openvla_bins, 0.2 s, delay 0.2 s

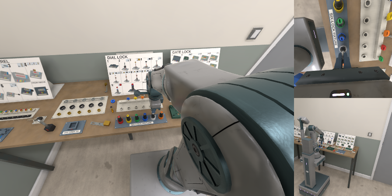R 38 73 581, 0 68 73, -12 -73 68, 4. Base. Head -7 46. Camera 562, 0 -69 -72

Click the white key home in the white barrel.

128 130 130 128 128 128 0 128 128 128 128 128
